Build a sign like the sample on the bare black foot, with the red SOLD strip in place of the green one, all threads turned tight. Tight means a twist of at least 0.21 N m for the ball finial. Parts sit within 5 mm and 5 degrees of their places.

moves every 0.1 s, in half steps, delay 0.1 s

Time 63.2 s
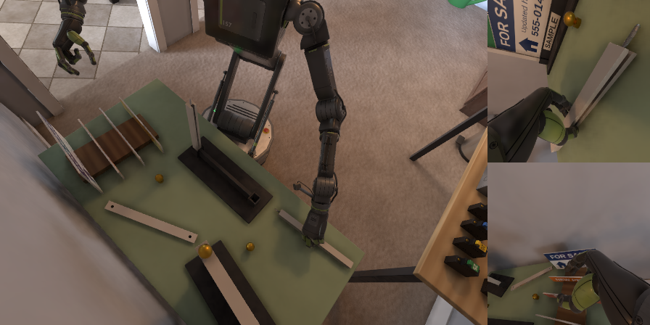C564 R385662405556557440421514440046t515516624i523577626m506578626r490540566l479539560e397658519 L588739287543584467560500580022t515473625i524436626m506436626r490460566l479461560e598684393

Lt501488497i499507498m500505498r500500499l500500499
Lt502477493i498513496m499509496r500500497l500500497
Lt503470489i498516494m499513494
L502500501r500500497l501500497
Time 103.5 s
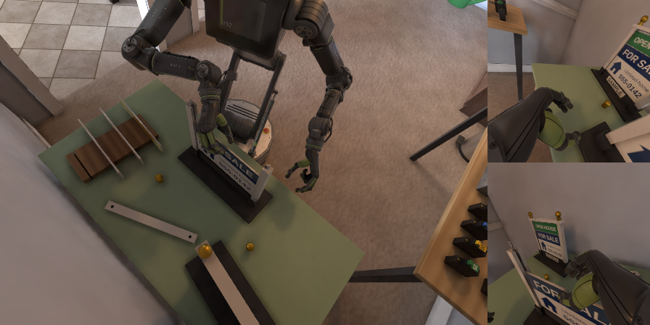C564 R501672344553571453448484416035t515522624i521572625m504572626r487573621l472574609e424664425 L566715332430557456439485578046t515484624i524422626m506422625r490460566l479461559e618694441

R440434494508502532500e481420485
R420452505506504528500e465438506
R407468520501504520500e447462530
R400482532497504512500e434482550
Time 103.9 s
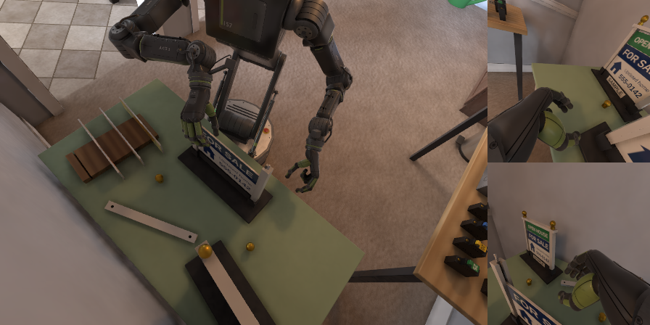C564 R489659342535583457451477416035t515522624i521572625m504572626r487573621l472574609e420648423 L566715332430557457439485578046t515484624i524422626m506422625r490460566l479461559e618694441

R397494540494504506500e428496565
R398502542493504500500e426506578
R400508546492504497500e433512587
R400516549493502496500e439512596
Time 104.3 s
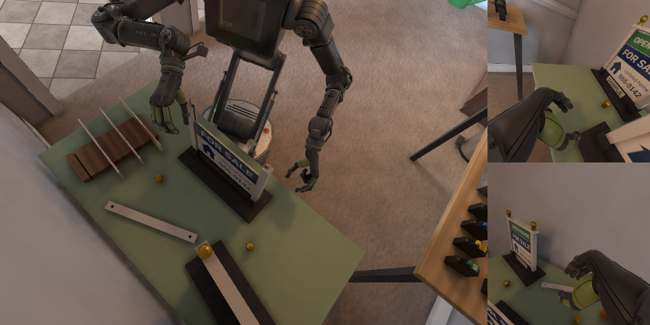C564 R466656350530583453450472418035t515522624i521572625m504572626r487573621l472574609e405647437 L566715332430557456439485578046t515484624i524422626m506422625r490460566l479461559e618693441

R403522549494502494500e442510606
R403530549496504492500e453508608
R407538546496506492500e461506609
R408546545496506492500e470498607
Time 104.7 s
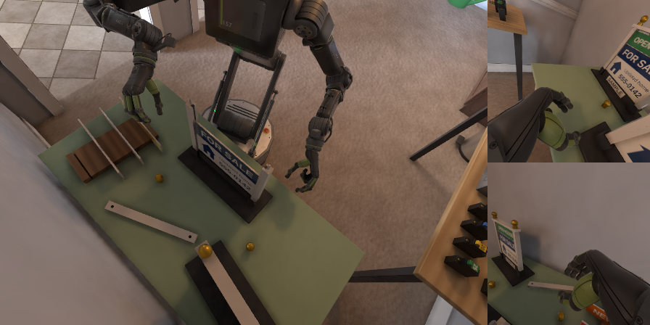C564 R445660360532580448447470421035t515522624i521572625m504572626r487573621l472574609e392650459 L566715332430557456439485578046t515484624i524422626m506422625r490460566l479461559e618693441

R413554541498506492500
R417562539503506492500
R421568536503506492500
R426576532504506493500
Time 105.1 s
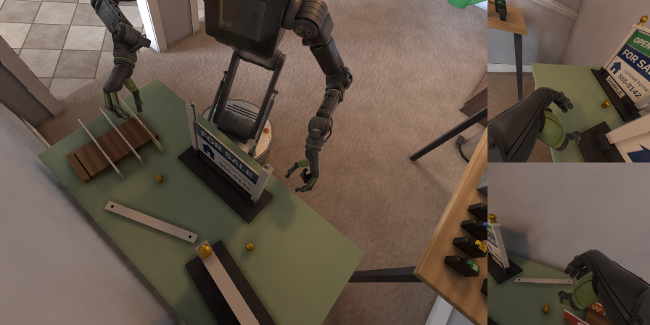C564 R426671369534577446441472424035t515522624i521572625m504572626r487573621l472574609e388650481 L566714333430557456439485578046t515484624i524422626m506422625r490460566l479461559e618693441

R431582531506506492500
R437586530506506492500
R441590528507506490500
R446594527508506491500
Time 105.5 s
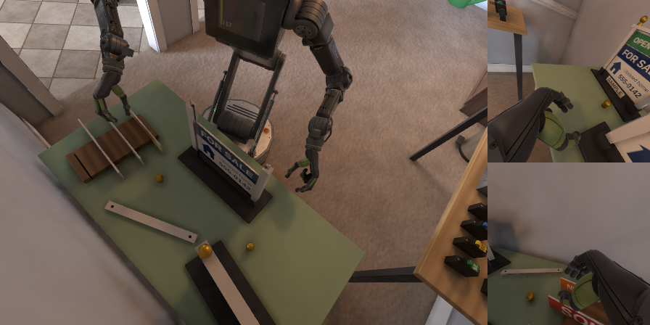C564 R411688376536577447437478426035t515522624i521572625m504572626r487573621l472574609e388650493 L566714333430557456439485578046t515484624i524422626m506422625r490460566l479461559e618693441

R450594525508506491500
R457590522506504492500
R468578515504504493500
R481562511
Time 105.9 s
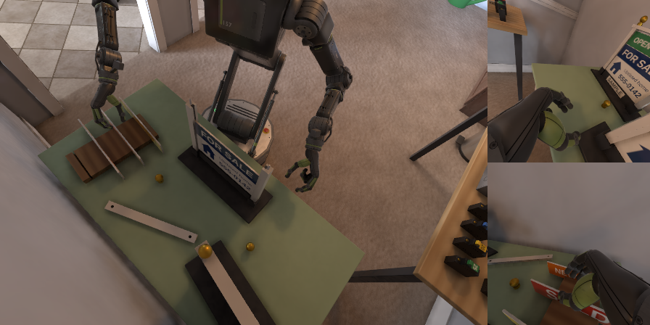C564 R400708381540577450433487427035t515522624i521572625m504572626r487573621l472574609e389653496 L566714333431557456439485578046t515484624i524422626m506422625r490460566l479461559e618693441

R491542506501502498500
R496524502
R500512500
hold
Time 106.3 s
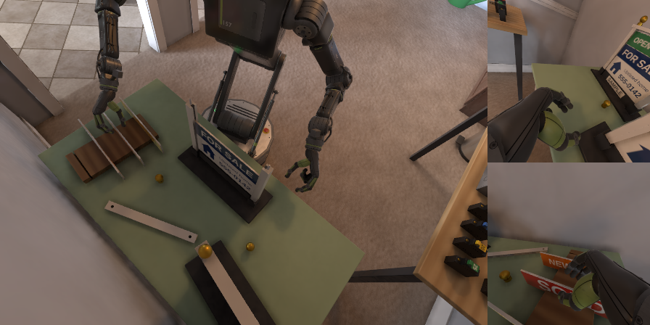C564 R397718383541577450431489428035t515522624i521572625m504572626r487573621l472574609e390657495 L566714333431557456439485578046t515484624i524422626m506422625r490460566l479461559e618693441

hold
hold
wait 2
R504502498e496490495
Re496490495
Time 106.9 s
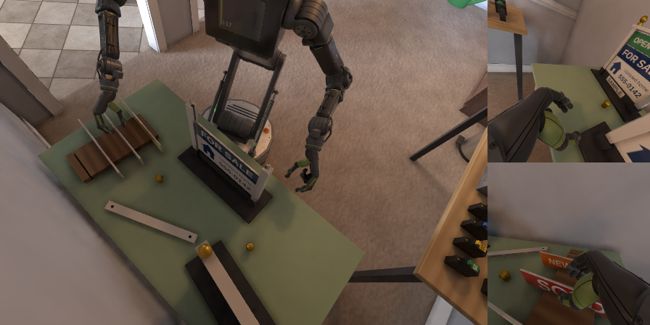C564 R397718383540577450431489428035t515522624i521572625m504572626r487573621l472574609e390657495 L566714333430557456439485578046t515484624i524422626m506422625r490460566l479461559e618694441

hold
R500502500
hold
hold
R500512500t500505500i500496500m500494500r500495500l501495500
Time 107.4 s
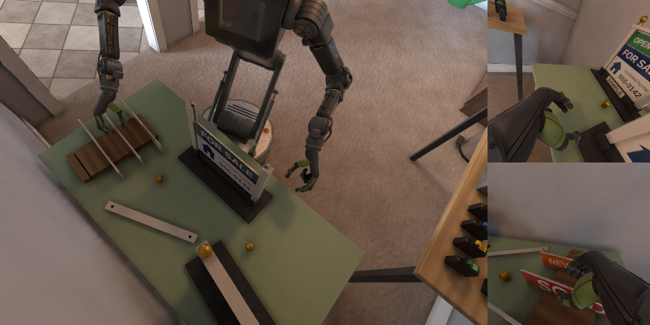C564 R397718382540577450431489428035t515522624i521572625m504572626r487573621l472574609e389657494 L566714333430557456439485578046t515484624i524422626m506422625r490460566l479461559e618694441

R498526499
R497538501t500505500i500496500m500494500r500495500l500495500
R499542502t500504500i500496500m500494500r500495500l500495500
R500536500t500504500i500496500m500494500r500495500l500495500
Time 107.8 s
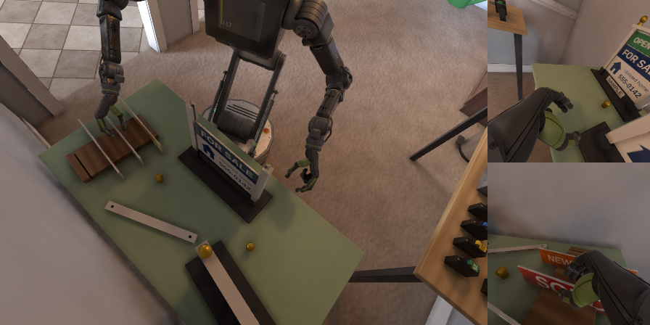C564 R397724383540577450431489428025t515527624i521567625m504566626r487568621l472569610e390660494 L566714333431557456439485578046t515484624i524422626m506422625r490460566l479461559e618694441

R500526500t500504500i500496500m500494500r500495500l500494500
R502516501501500503500t500504500i500496501m500494500r500495500l500494500
R500506500t500504500i500496500m500494500r500495500l500494500
R500502500500500500500t500504500i500495500m500494500r500495500l500494500
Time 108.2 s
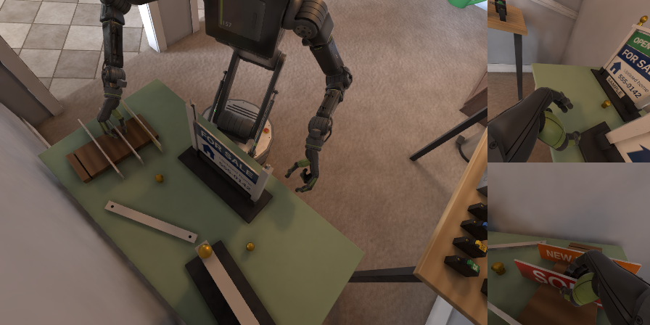C564 R397728383540577450431489428014t515532624i521563626m504558626r487561621l472562610e392664493 L566714333431557456439485578046t515484624i524422626m506422625r490460566l479461559e618694441

Rt500505500i500494500m500494500r500495500l500494500
Rt500505500i500495500r500495500l500494500
R502502501t500505500i500494500m500499499r500495500
Rt499500500i500494500r500495500
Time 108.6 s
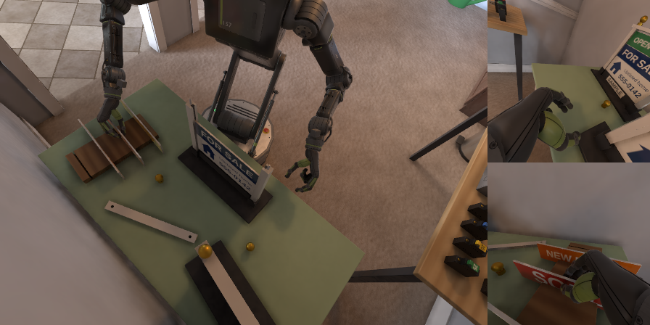C564 R396728382540577450431489428003t515536625i521556626m504553626r487555622l472554610e392664493 L566714333431557456439485578046t515484624i524422626m506422625r490460566l479461559e618694441

Rt500506498i500497499m500496498r500493500l500496500
Rt502517494i499492496m501492497
Rt503527488i499489493m501491496r501496498
Rt503529487i499487494m501491496r502494497
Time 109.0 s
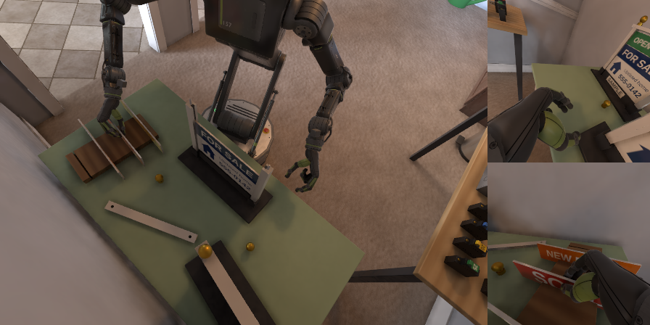C564 R396728382540577450431489428000t515537624i521553625m504552626r487550623l472550610e392664493 L566714333431557456439485578046t515484624i524422626m506422625r490460566l479461559e618694441

Rm501490496
R502498501i499486494r501495498
R502492501
R503482499m500490495
